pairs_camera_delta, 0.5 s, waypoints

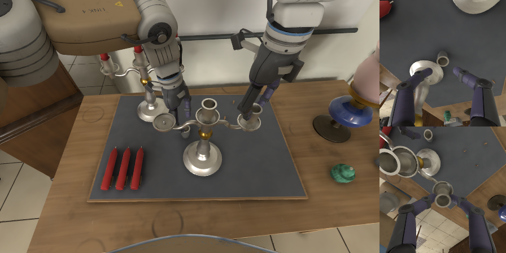R 138 -36 383, 1 59 81, 75 -54 39, 24, tips 0 -20 146, 0 20 146. L -15 -17 548, 20 63 75, 31 -77 56, 42, tips 0 30 146, 0 -29 147. Base. Head -1 54. Camera 530, 0 -59 -81

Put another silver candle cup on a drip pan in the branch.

R: position x=+1 y=+3 z=+5 rotation rx=+0.0 ry=+0.0 rz=+0.1 grip=-14 thumb thumb_x=+0 thumb_y=+9 thumb_z=-3 index index_x=+0 index_y=-13 index_z=-4 | L: position x=+0 y=+0 z=+0 grip=+1 thumb thumb_x=+0 thumb_y=+1 thumb_z=+0 index index_x=+0 index_y=+0 index_z=+0
